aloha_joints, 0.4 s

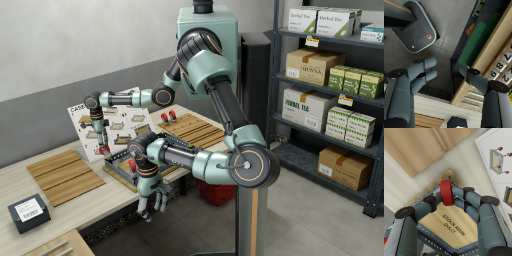R joints 24 2 68 2 -93 80, 546 -251 136, -1 0 -100, 16 -99 0, 14, tips 0 -17 145, 12 14 145, -12 16 146. L joints -37 47 138 35 -90 -89, 235 314 216, 0 0 -100, 53 85 0, 39, tips 0 29 145, 12 -27 146, -12 -27 146. Torso joints 917. Base. Camera 79 1081 895, 3 -89 -46, -100 0 -6
[-0.653, 0.813, 2.416, 0.617, -1.575, -1.551, 0.31, 0.000, 0.029, 0.145, 0.012, -0.027, 0.146, -0.012, -0.027, 0.146, 0.425, 0.031, 1.190, 0.028, -1.619, 1.402, 0.11, 0.000, -0.017, 0.145, 0.012, 0.014, 0.145, -0.012, 0.016, 0.146, 0.917, 0.000, 0.000, 0.000]

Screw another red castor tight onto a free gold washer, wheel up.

[-0.653, 0.812, 2.416, 0.616, -1.576, -1.551, 0.31, 0.000, 0.029, 0.145, 0.012, -0.028, 0.146, -0.012, -0.027, 0.146, 0.423, 0.040, 1.192, 0.034, -1.615, 1.787, 0.00, 0.000, 0.005, 0.134, 0.012, 0.001, 0.140, -0.012, -0.001, 0.139, 0.917, 0.000, 0.000, 0.000]
